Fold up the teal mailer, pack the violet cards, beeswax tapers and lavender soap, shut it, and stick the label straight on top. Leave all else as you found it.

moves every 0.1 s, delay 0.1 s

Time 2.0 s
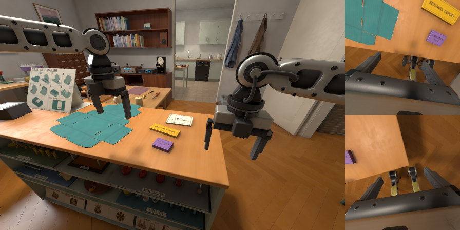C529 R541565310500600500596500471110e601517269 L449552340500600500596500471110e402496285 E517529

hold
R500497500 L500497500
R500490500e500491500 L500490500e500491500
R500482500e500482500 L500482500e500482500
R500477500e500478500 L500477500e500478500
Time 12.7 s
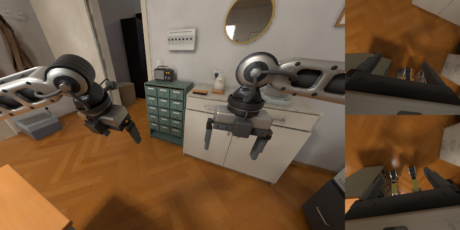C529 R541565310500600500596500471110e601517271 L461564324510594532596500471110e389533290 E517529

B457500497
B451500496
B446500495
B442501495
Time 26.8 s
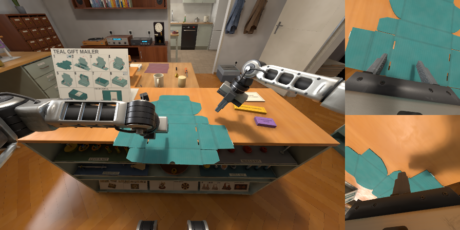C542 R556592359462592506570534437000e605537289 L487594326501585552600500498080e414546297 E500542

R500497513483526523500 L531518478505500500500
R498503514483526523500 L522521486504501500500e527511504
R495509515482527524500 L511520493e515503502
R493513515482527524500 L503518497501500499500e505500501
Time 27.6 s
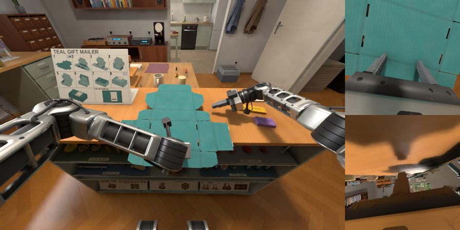C542 R553596372415549519480503402000e598554290 L502606315501582558600500498080e432552302 E500542

R460507504501497505500
R461507503501496504500
R464508503501497503500
R469508502501498502500 L500499503501500500500
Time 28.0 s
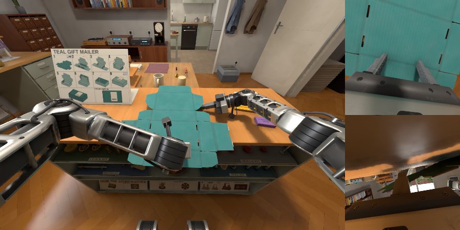C542 R537600374410541518480499402000e589559294 L502606315501582558600500498080e432552302 E500542

R482505501 L504488514509500500500e505489504
L509477528517500499500e512477507
R500500500 L514479541519501499500e516477506
L517488547519500500500e520478506
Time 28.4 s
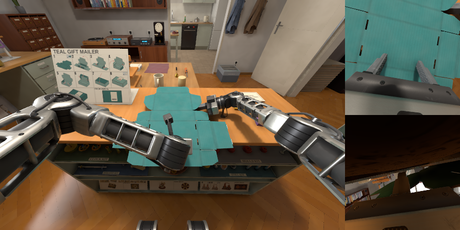C542 R528602374409539517482500402000e584561296 L504600321501574568600500498080e435547304 E500542

L512501534514500500500e518486504
L507512516508501499500e515497501
L502518504504500499500e510499501
L499519498502500500500
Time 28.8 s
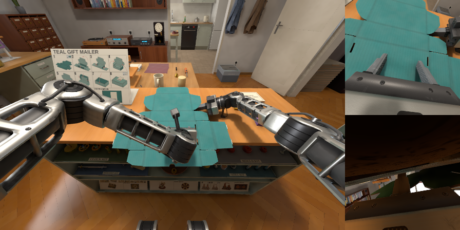C542 R528602374409539517482500402000e584561296 L509600336502558582600500497079e442542305 E500542

L499516497
L498513497
hold
hold
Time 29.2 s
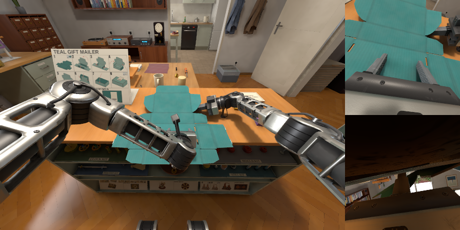C542 R528602374410539517482500402000e584561296 L509603336502554584600500497080e445542306 E500542

hold
R495486497500497501500
R490474491500494502500
R492470484500492503500e516488497
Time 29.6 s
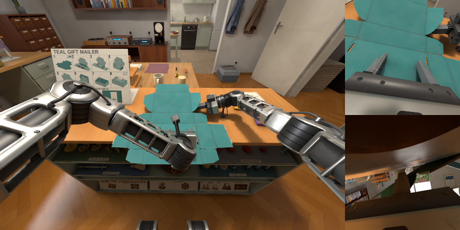C542 R527598373409538514485500401000e585560296 L509603336502553585600500497080e445542306 E500542

R495473477500490503500
R497477472499490503500
R498482469499491502500
R499488467500493501500
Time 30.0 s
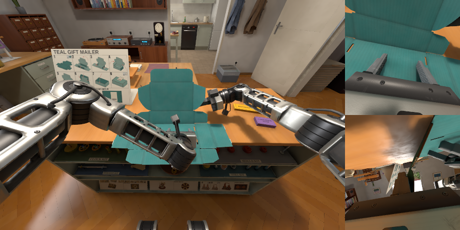C542 R526587363406535502498500400000e593557293 L509603336502553585600500497080e445542306 E500542

R499493466500496500500
R500499466499498500500
R500504466
R500510467
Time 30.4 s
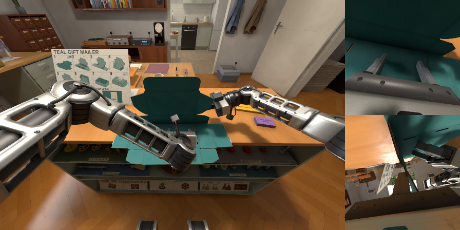C542 R526584348406534498503500400000e605556285 L509603336502553585600500497080e445542306 E500542

R500513471
R500509482
R500502497e501498500
R503495519499499499500e491494513
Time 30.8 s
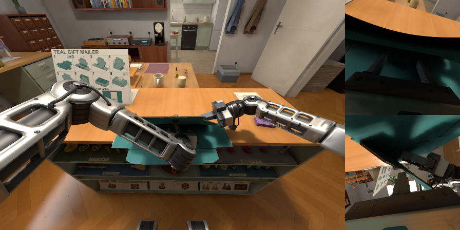C542 R526588338406534498502500400000e612557277 L509603336502553585600500497080e445542306 E500542

R508491539499501498500e482493522
R516499548499507495500
R521512545499514491500
R525526535498520487500
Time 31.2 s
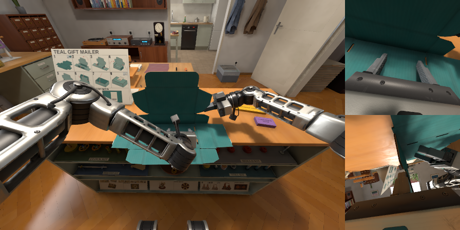C542 R530587354408539504496499400000e606555285 L509603336502553585600500497080e445542306 E500542

R525533524497523485500 L498512498
R517525513498516489500
R507511505500507495500
hold
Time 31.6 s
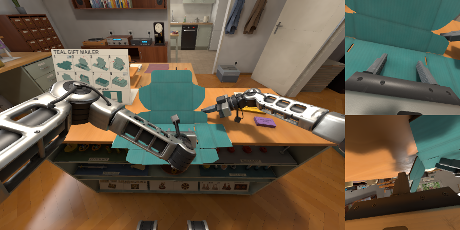C542 R538597362420555524471499404000e608553284 L509603336502553585600500497080e445542306 E500542

hold
hold
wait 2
R500502502
hold
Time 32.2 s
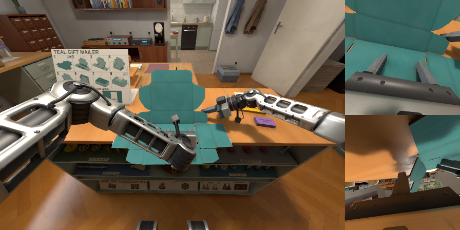C542 R539598362420555525469500405000e608552283 L509603336502553585600500497080e445542306 E500542

hold
R500501501
hold
R500501499
R500504488499501498500
R500506477499502497500
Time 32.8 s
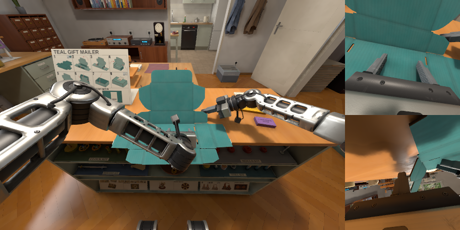C542 R539598362421555525469500405000e608553283 L509603336502553585600500497080e445542306 E500542

R498500471
R493496468
R484495471
R475494478e504490498
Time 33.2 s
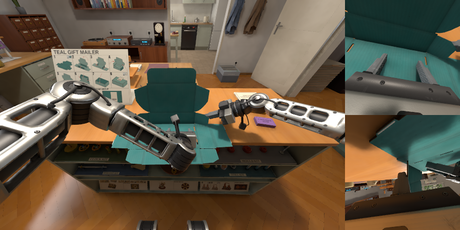C542 R538596350423557527467500406000e616549276 L509603336502553585600500497080e445542306 E500542

R467498486
R466504495
R469511505
R476512511
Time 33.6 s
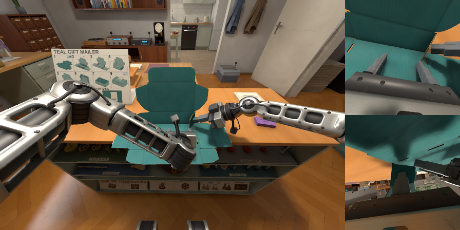C542 R524596345422557527468500405000e615546278 L509603336502553585600500497080e445542306 E500542

R502499503
R530483495
R546482501
R547491505500499501500 L498512498494500500500
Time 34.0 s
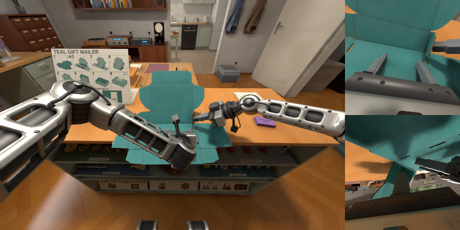C542 R529593346422557527468500405000e615546278 L509603336502553585600500497080e445542306 E500542

R535500482501496506500 L496514500481498501500
R523504453502492511500 L494515501467497501500
R518507440502490513500e521501454 L494516500460497501500
R516507438503489514500 L495516499459498500500
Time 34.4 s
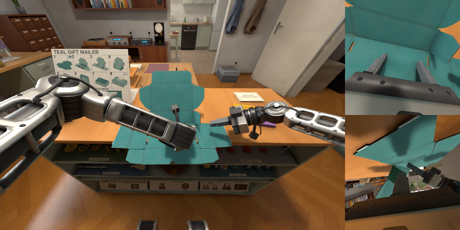C542 R543593333415548521476499403000e623548264 L508603337500576565600500500080e441539306 E500542

R516506437503489514500 L496515498460498500500
R515509439502490514500 L496514497463499500500
R510525453502492515500 L497513497477500499500
R502540470502495514500 L497512497491500500500
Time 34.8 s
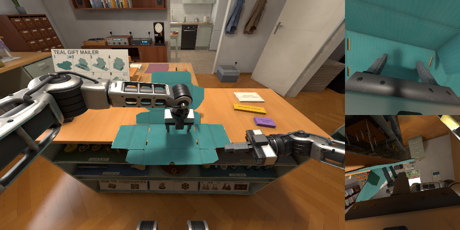C542 R550597306404528509490500400000e630546246 L508605337500598518600500501079e440538306 E500542

R485539485501498511500
R469529495500499507500e488529517
R457516500
R453504503
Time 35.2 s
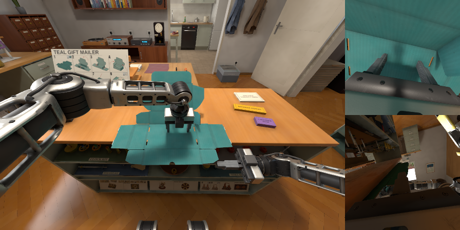C542 R542612300401514507493500400000e626557249 L508605337500599515600500501079e440538306 E500542

R459492503
R471483504500500498500
R485475504500500495500
R495469504499500493500
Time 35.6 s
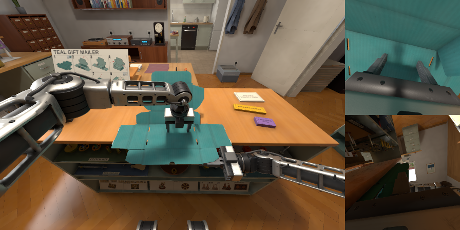C542 R526607302401516506494500400000e623561254 L508605337500599515600500501079e440538306 E500542

R498467511499500493500
R498470519500500493500
R498476528500500493500 L498516497498499500500
R497483534500499492500
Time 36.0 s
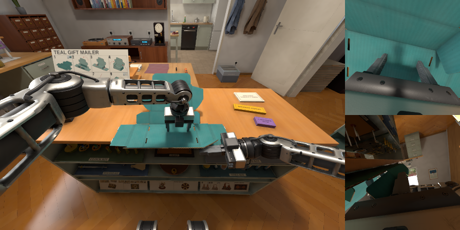C542 R526595307404528507493500400000e625553256 L508604338500599515600500501079e440538306 E500542

R498493538500500491500e490491528
R500501537500501491500
R500502526
R502501509500501498500
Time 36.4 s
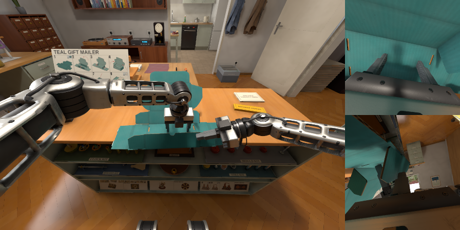C542 R525593320408540505495500400000e622549266 L508605338500599515600499502079e440538306 E500542

R507499484500501497500
R515500464501501496500
R525512461500501497500
R530521471
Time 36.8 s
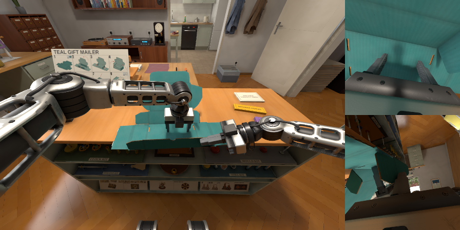C542 R529593311410543506494500400000e625546261 L507605338500599515600500502079e440538306 E500542

R521517484
R509507494
hold
R501502500
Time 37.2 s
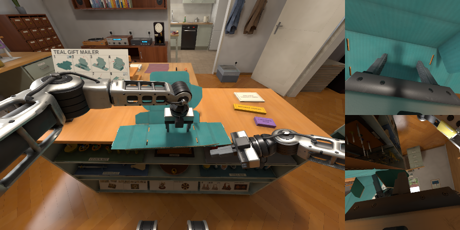C542 R536599305410544506493500400000e628545252 L507605338500599515600500502079e440538306 E500542

hold
hold
R507502512500498501500
R513502523500496502500
